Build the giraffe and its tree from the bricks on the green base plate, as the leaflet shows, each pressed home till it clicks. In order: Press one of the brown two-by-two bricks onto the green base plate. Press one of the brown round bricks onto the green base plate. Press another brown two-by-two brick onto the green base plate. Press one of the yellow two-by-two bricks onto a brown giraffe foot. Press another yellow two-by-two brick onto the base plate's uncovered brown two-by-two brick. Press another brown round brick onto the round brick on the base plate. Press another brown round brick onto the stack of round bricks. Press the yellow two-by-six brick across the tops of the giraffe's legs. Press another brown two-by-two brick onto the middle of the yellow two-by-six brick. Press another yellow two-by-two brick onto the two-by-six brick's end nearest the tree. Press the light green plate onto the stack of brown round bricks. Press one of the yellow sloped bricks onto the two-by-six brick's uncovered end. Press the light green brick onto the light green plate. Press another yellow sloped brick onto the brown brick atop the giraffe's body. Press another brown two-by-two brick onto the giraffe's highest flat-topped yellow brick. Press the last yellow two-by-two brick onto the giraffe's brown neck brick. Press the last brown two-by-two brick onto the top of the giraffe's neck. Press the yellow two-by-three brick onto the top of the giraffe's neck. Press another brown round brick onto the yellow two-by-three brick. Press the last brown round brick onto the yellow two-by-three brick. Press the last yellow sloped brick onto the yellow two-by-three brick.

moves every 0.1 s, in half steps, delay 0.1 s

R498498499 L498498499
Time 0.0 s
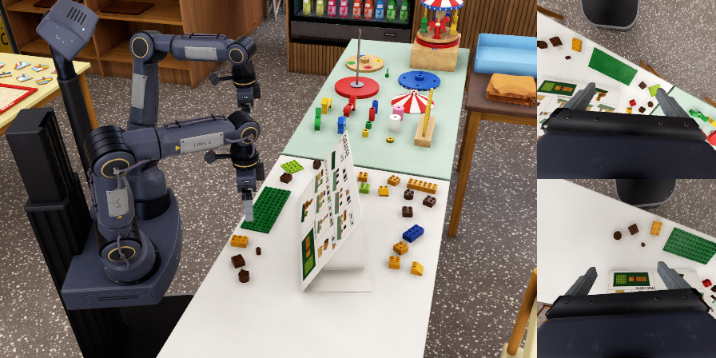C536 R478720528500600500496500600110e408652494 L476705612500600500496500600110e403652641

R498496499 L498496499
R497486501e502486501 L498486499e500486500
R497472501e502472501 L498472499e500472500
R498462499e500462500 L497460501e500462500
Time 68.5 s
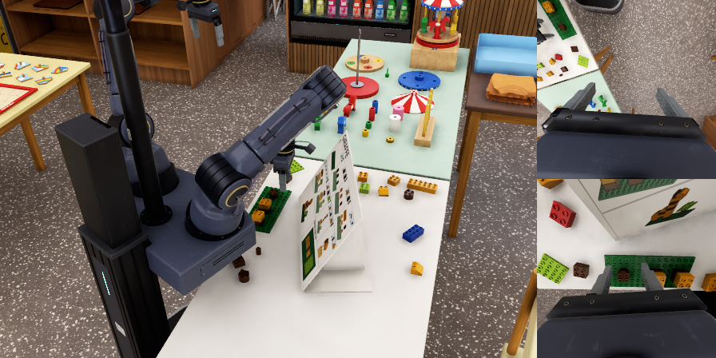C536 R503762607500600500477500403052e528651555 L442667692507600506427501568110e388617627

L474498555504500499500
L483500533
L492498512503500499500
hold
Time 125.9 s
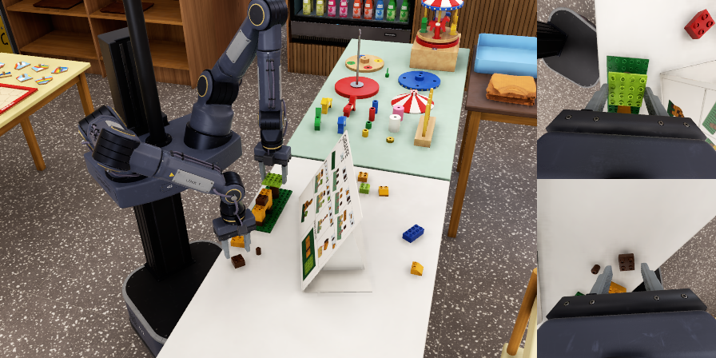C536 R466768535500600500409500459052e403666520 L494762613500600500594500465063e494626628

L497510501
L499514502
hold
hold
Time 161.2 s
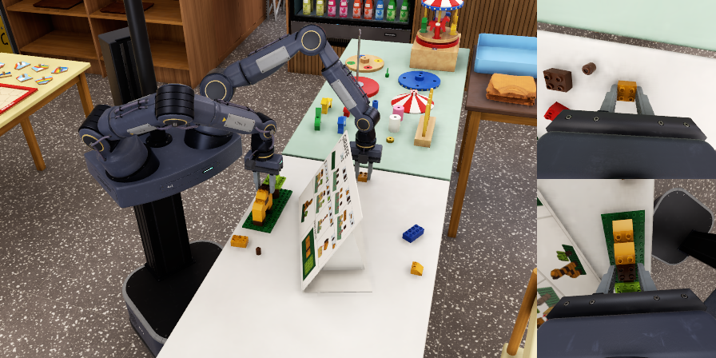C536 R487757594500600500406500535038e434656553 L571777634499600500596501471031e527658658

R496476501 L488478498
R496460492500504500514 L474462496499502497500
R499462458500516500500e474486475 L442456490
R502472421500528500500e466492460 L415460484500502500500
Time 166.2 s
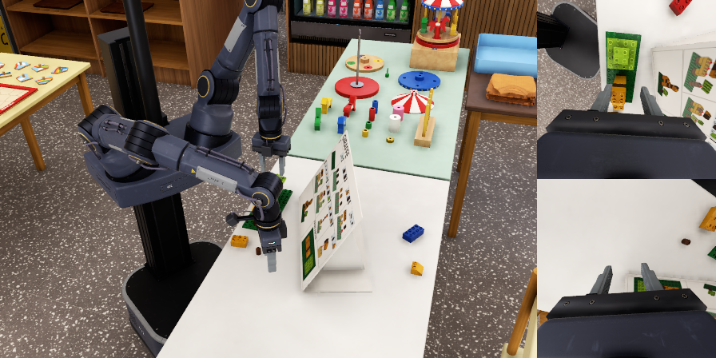C536 R490748504500600500484500599052e419668529 L497745603500600500593500464051e493621647

L575536570500502500500
L575538568501502498500
L575538570501502498500
L571536568500502500500
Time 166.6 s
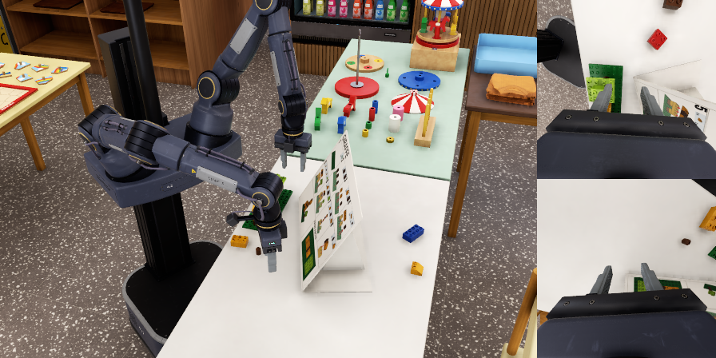C536 R491748504500600500484500599052e419668529 L514753618500600500593500463051e500625652

L573536567501502498500
L573536567501504498500
L574536565
L573536567
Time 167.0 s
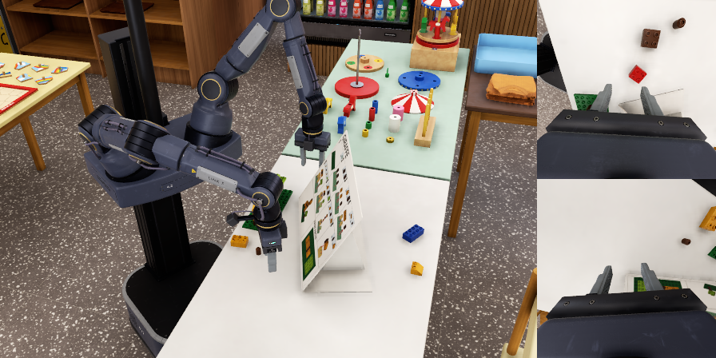C536 R491748504500600500484500599052e419668529 L531762633500600500592500461051e508632658

L561530559500502500500
L551524550
L537518535
L522512522501502498500
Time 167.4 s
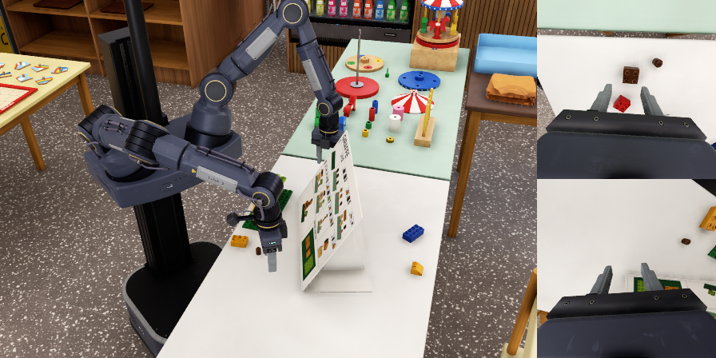C536 R491748504500600500484500599052e419668529 L543768644499600500592501460051e514639665

L510504509
hold
hold
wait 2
L497526501
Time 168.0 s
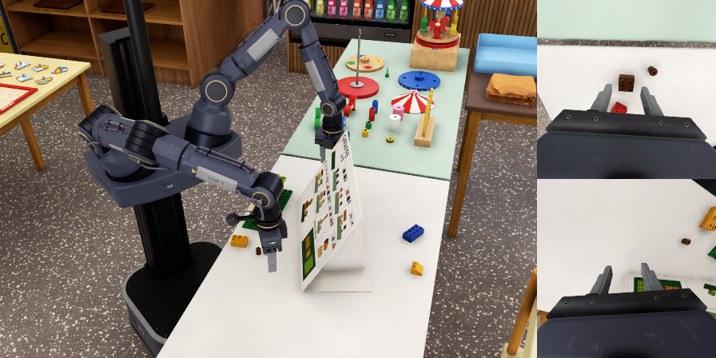C536 R491748504500600500484500599052e419668529 L545769645500600500591500459051e515640665

L497550501500498500471
L498542499
L498520499
hold
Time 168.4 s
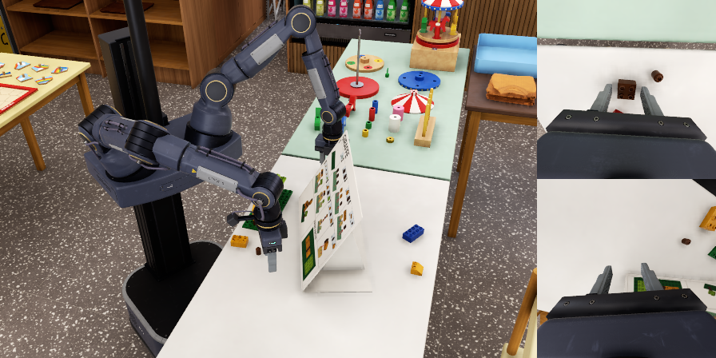C536 R491748504500600500484500599052e419668530 L545777645500600500592500460038e520646663

hold
L498500499500500500490
L498500499500500500490
L496496499
L491482495
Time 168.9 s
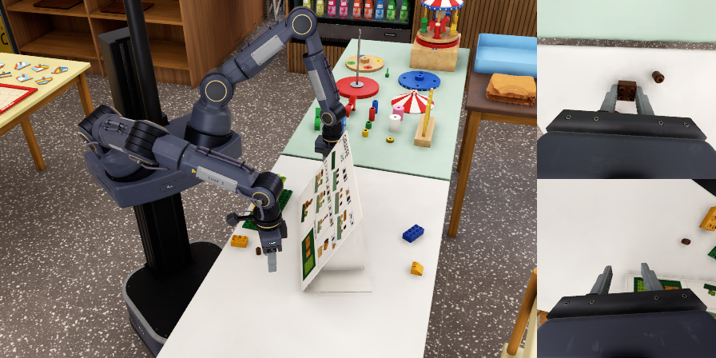C536 R491748504500600500484500599052e419668529 L544777645500600500592500460030e520646663

L483462488
L462450467
L440450450500498500500
L431452440
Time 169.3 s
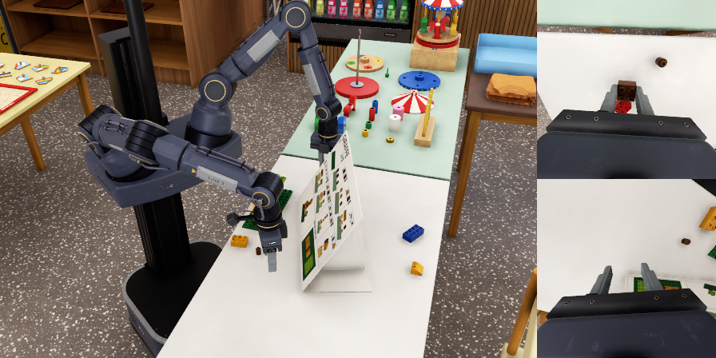C536 R491748504500600500484500599052e419668529 L537768638500600500592500461030e513637659

L429456438500498500500
L427458437
L427458439500498500500
L426456437
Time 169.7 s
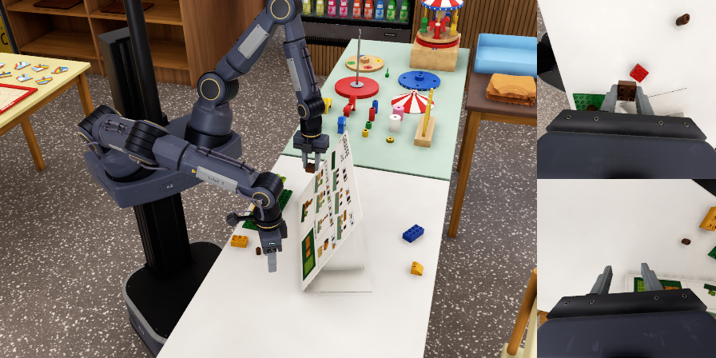C536 R491748504500600500484500599052e419668530 L521759624500600500592500462030e504628652

L429458440500498500500
L429458438
L427456437499498502500
L429458440499498502500
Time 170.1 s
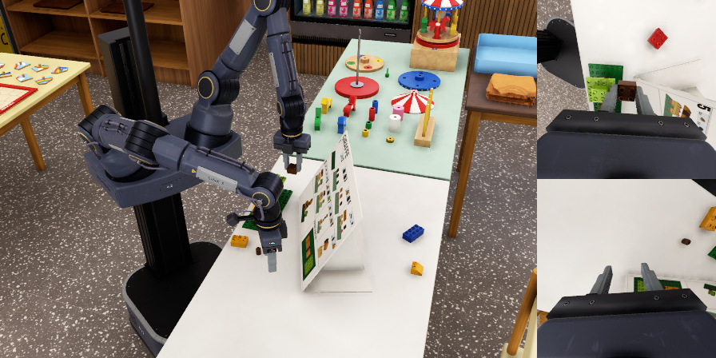C536 R490748504500600500484500599052e419668530 L506749611500600500593500463030e495622647

L431460440
L433462441500498500500
L436468444
L449488457
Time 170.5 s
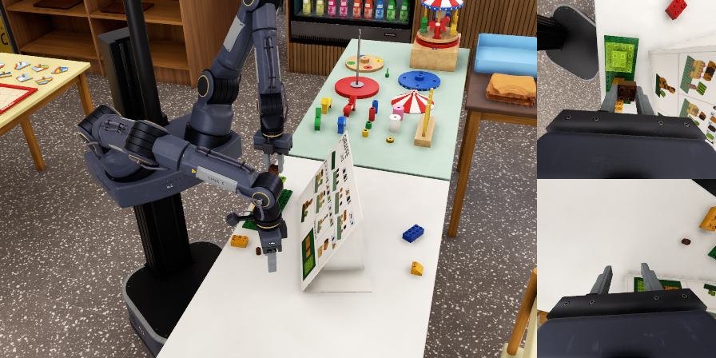C536 R490748504500600500484500599052e419668530 L491741598501600500593500464030e489619644

L465510472
L481520486
L495520496
R497498501 L499512502
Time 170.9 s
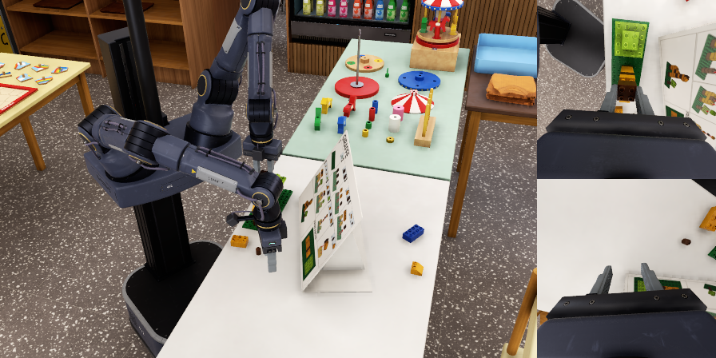C536 R490748504500600500484500599052e419668530 L487744594500600500593500464030e489620637

L499502504500498500500
L497498501
hold
hold
hold
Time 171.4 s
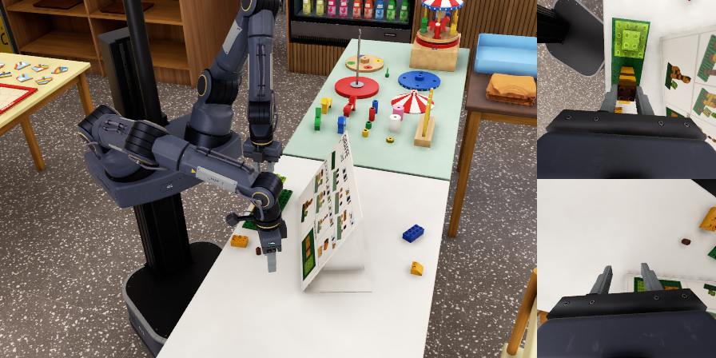C536 R490748504500600500484500599052e419668529 L487745594500600500594500465030e489621637

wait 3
L499500502
L499502502
L499504502
L500508500
L498512499
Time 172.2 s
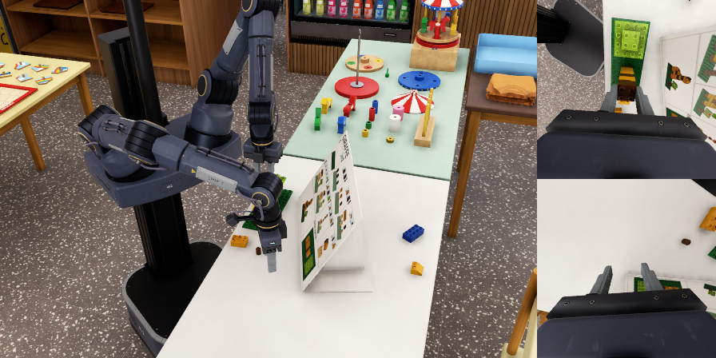C536 R490748504500600500484500599052e419668529 L487746594500600500594500465030e490621636

L497512501
L497512501
hold
hold
L497504501500500500510
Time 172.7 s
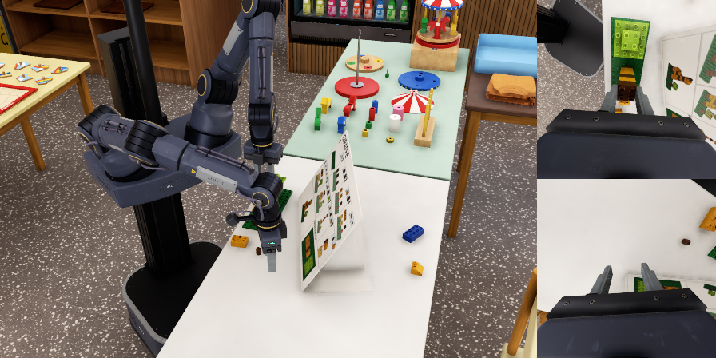C536 R490748504500600500484500599052e419668529 L487747594500600500594500465030e490621635

L497498501500500500511
hold
hold
hold
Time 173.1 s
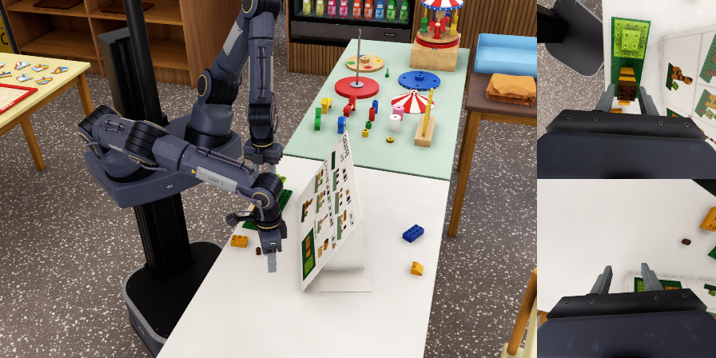C536 R490748504500600500484500599052e419668529 L487747594500600500594500465041e490621635

L499494502
L500474500500502500500
L497456497500506500510
L490460486498518499500
L481476473500532500500
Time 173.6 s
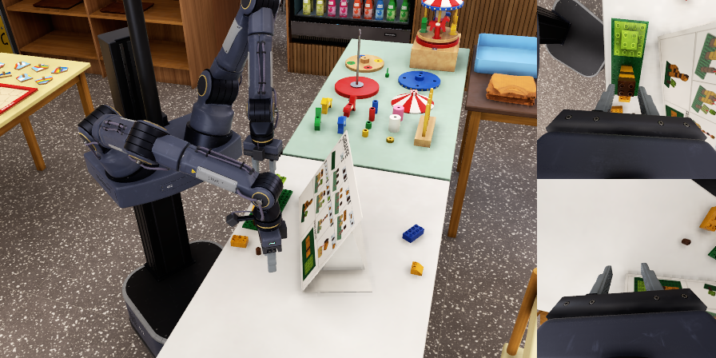C536 R490748504500600500484500599052e419668529 L487741593500600500592500462041e488619641

L478496462500538500500
L477514459500540500500
L477524461500540500500
L476528463500538500500
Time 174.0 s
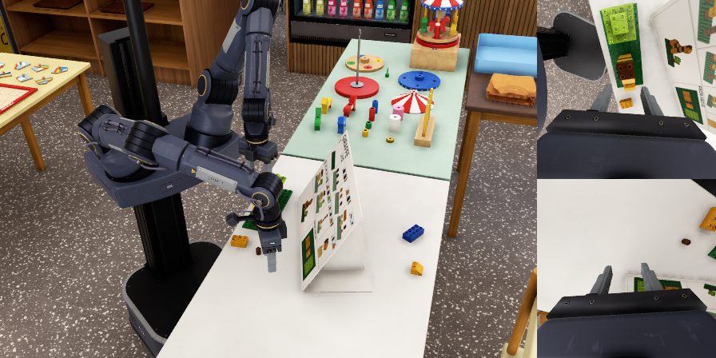C536 R490748504500600500484500599052e419668529 L482741585500600500577500437051e490622632

L476528463498538499500
L477528466498538499500
L477528466500538500500
L480528464500538500500
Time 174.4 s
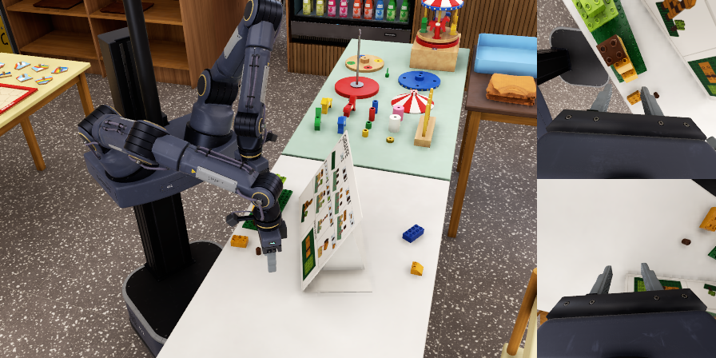C536 R490748504500600500484500599052e419668529 L477748577500600500556500417051e492628621

L480530464500538500500e514536454
L479528466500538500500
L478530464498540499500
L478528464498538499500
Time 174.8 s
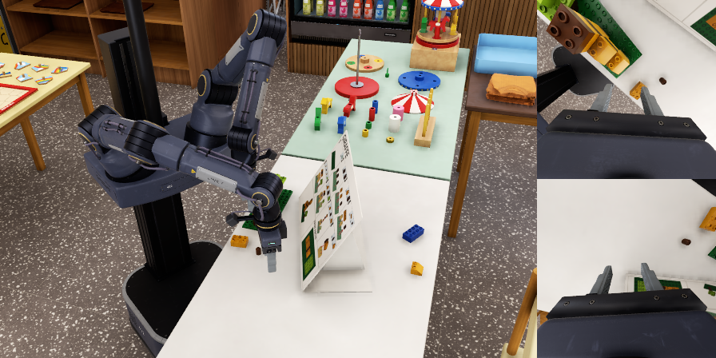C536 R490748504500600500484500599052e419668529 L473754569500600501529501404051e494635611

L477530466500538500500
L479530466500538500500
L481534469500538500500
L484534472498536499500
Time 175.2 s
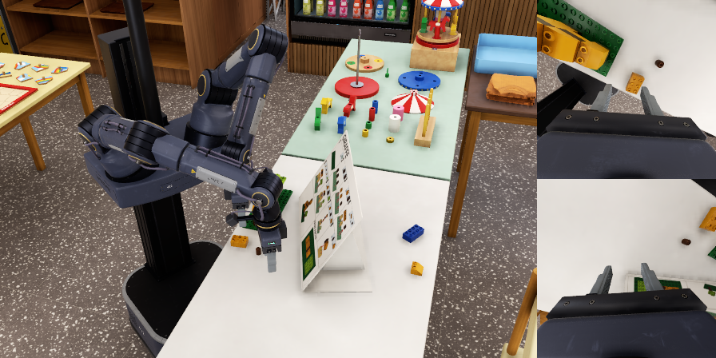C536 R490748504500600500484500599052e419668529 L468761561500600501500501400051e494643602

L488532479497532501500
L493528489499524502500
L497516497500514500500
hold
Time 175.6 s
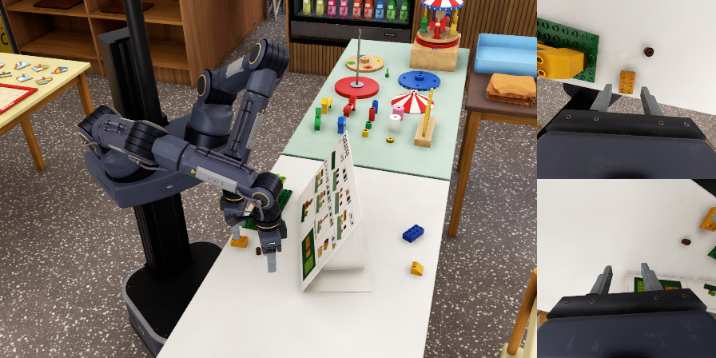C536 R490748504500600500484500599052e419668529 L466768557500600500478500402051e494649598

hold
hold
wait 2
L497528501
L497552503500498500471
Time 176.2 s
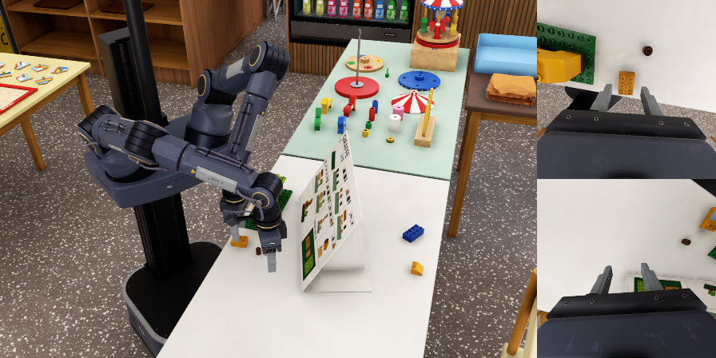C536 R490748504500600500484500599052e419668529 L466769557500600500477500403051e494651596

L497542503
L497520501
L499506502
hold
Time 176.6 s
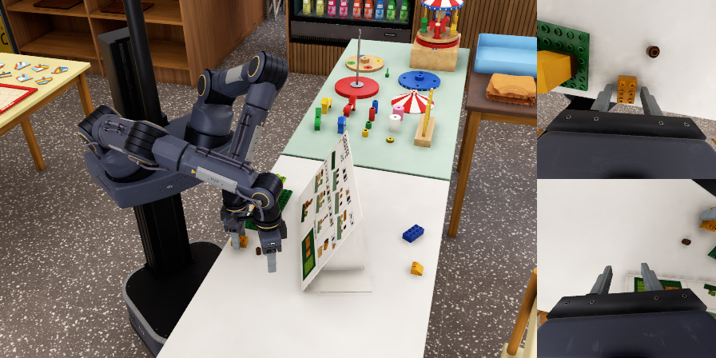C536 R490748504500600500484500599052e419668529 L466777557500600500478500402036e493654593

L499500502498500499469
hold
L499496502500498500500
L499480502500494500500
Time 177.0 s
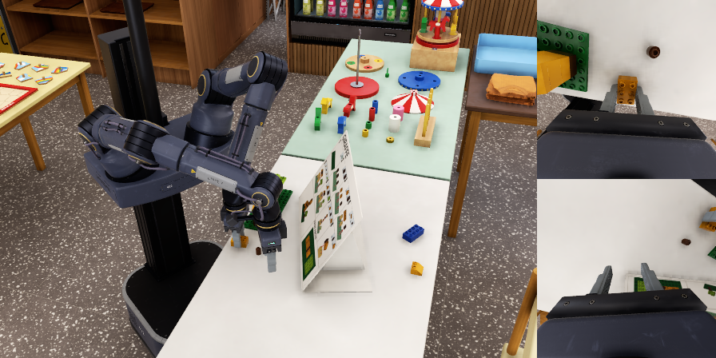C536 R490748504500600500484500599052e419668529 L466777557500600500478500402030e493654593

L499460502500486500500
L499446504500476500500
L502440507500468500500
L503438509500464500500
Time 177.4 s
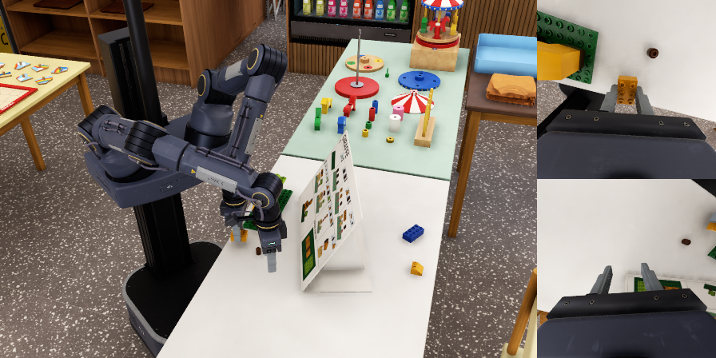C536 R490748504500600500484500599052e419668529 L466768557500600499492499400030e492646599

L505440512502464501500
L507440517502464501500
L510442522500464500500
L513444525500462500500
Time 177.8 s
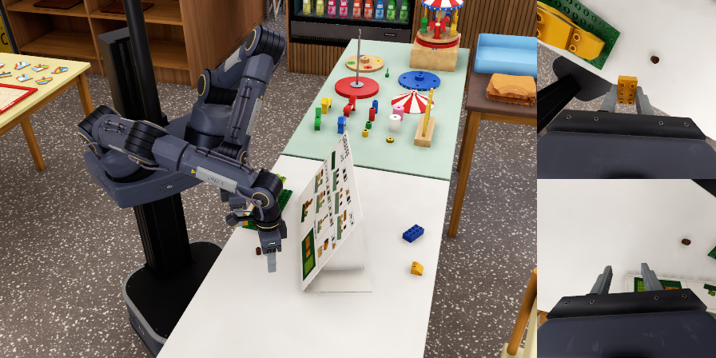C536 R490748504500600500484500599052e419668529 L468755560500600500520500402030e492636608

L516450530500464500500
L518454537500464500500
L520460542500464500500
L524466545502464501500
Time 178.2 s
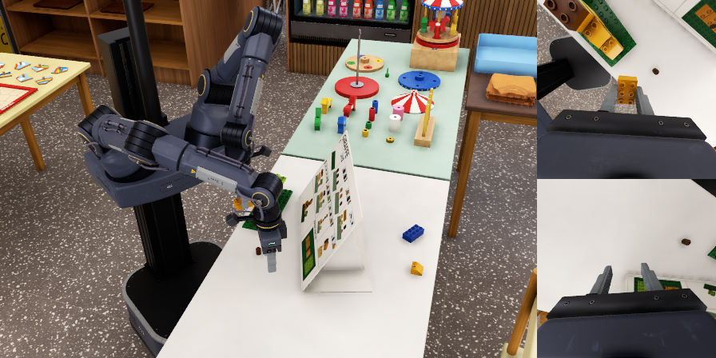C536 R490748504500600500484500599052e419668529 L471744567500600499546500411030e491628620

L527472548502464501500
L527476553501462498500
L527480553501464498500
L526484552500466500500
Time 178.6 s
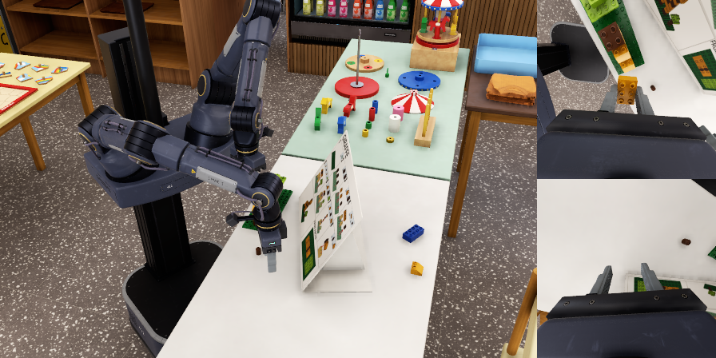C536 R490748504500600500484500599052e419668529 L478738578500600500569500428030e489622632

L527484553500464500500
L527484553500462500500
L527490553502464501500
L524504545502468501500
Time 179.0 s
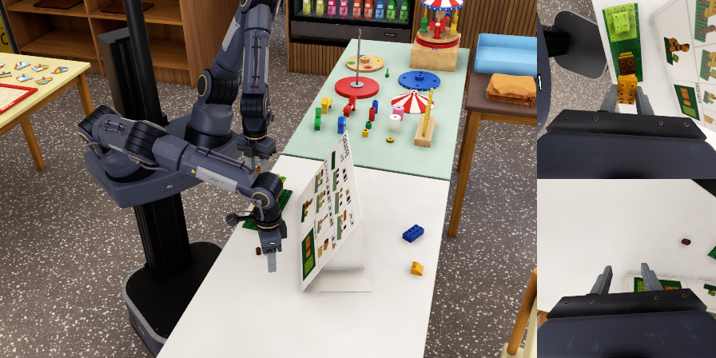C536 R490748504500600500484500599052e419668529 L484735589500600500586500450030e488618644

L518516535500472500500
L510522522501484498500
L501522509
L497514501
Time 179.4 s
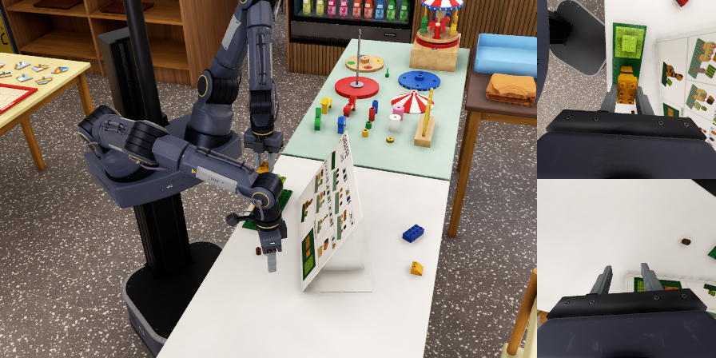C536 R490748504500600500484500599052e419668529 L488739596500600500594500465030e488619644

hold
hold
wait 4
L498500499
L498502499
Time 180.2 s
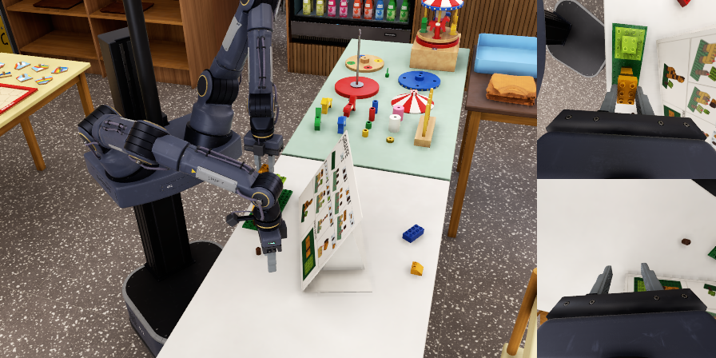C536 R490748504500600500484500599052e419668529 L488740596500600500594500465030e488619643

L497504501
L497508501
L497510501
L497512501
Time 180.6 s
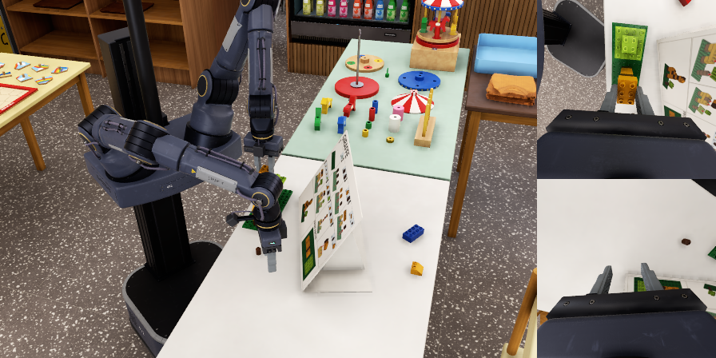C536 R490748504500600500484500599052e419668529 L487741595500600500594500465030e489619642

L499514502
hold
hold
L497504501500500500510
L497498501500500500511
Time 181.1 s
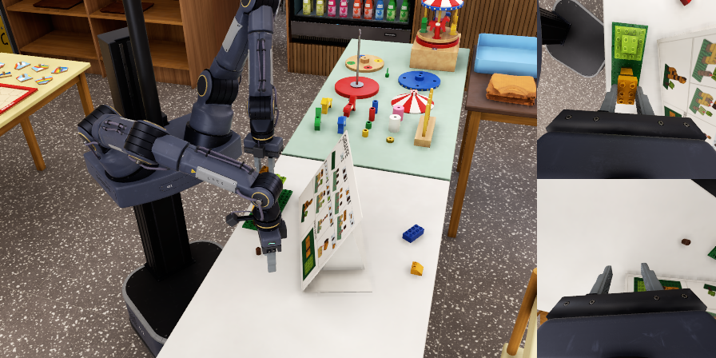C536 R490748504500600500484500599052e419668529 L487742595500600500594500465030e489620641

hold
hold
hold
L499494502
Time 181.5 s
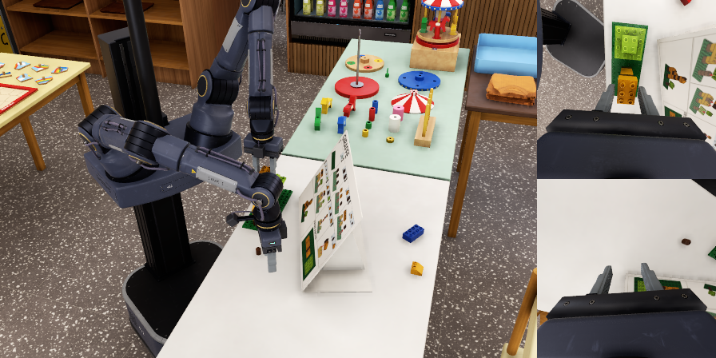C536 R490748504500600500484500599052e419668529 L487742595500600500594500465041e489620641

L499476502
L497460495500500500494
L494466465500502500500
L489482434500504500500
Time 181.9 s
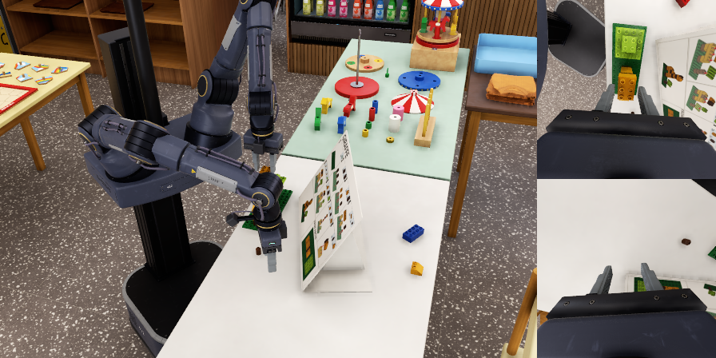C536 R490748504500600500484500599052e419668529 L487736594500600500593500465041e487618644

L487512416500506500500
L488538412500506500500
L488550410500504500500
L487548414498504499500
